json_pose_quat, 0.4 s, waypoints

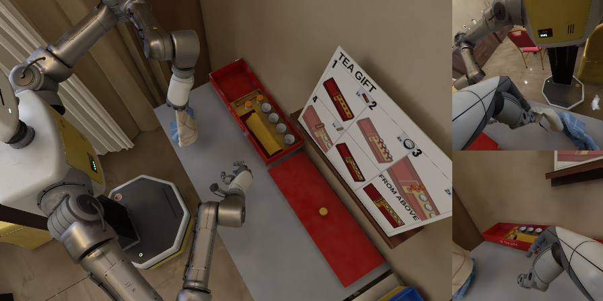R 528 -234 182, -12 70 -71, 99 17 0, 24, tips 14 22 134, 16 79 135, 7 47 80, -11 44 71. L 474 -1 358, 8 26 -96, 69 68 25, 0, tips 17 -42 135, 19 -57 136, 7 -48 67, -11 -46 60. Base. Camera 402 -562 1169, 14 37 -92, 88 -48 -6
{"right": {"position": [0.528, -0.234, 0.182], "rotation": [0.294, -0.595, -0.707, -0.245], "gripper": 0.024, "thumb": [0.014, 0.022, 0.134], "index": [0.016, 0.079, 0.135], "middle": [0.007, 0.047, 0.080], "ring": [-0.011, 0.044, 0.071]}, "left": {"position": [0.474, -0.001, 0.358], "rotation": [0.011, -0.373, -0.917, -0.138], "gripper": 0.000, "thumb": [0.017, -0.042, 0.135], "index": [0.019, -0.057, 0.136], "middle": [0.007, -0.048, 0.067], "ring": [-0.011, -0.046, 0.060]}, "base": [0.000, 0.000, 0.000]}

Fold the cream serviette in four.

{"right": {"position": [0.528, -0.233, 0.183], "index": [0.016, 0.078, 0.135]}, "left": {"position": [0.466, -0.002, 0.358], "rotation": [-0.013, -0.483, -0.862, -0.153], "thumb": [0.020, -0.065, 0.126], "index": [0.022, -0.034, 0.126]}}
